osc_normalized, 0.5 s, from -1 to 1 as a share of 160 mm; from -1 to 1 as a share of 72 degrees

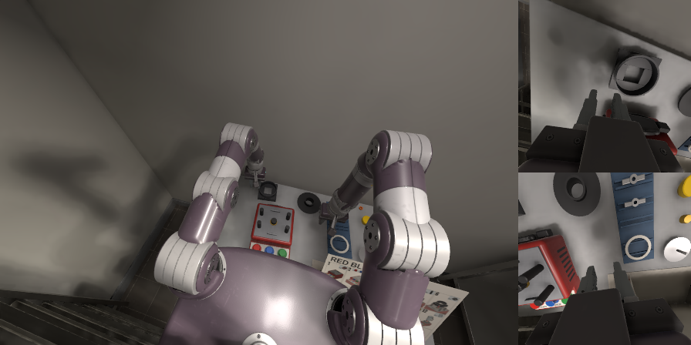R 395 -160 182, 6 1 -100, 8 -100 -1, 32. L 527 188 118, -2 0 -100, 16 -99 -1, 28. Base. Camera 14 20 965, 57 16 -81, 28 -96 0

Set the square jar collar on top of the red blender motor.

[-0.049, -0.804, -0.253, 0.006, 0.031, -0.325, 0.32, 0.163, -0.066, -0.236, -0.002, 0.001, -0.024, 0.41, 0.000, 0.000, 0.000]
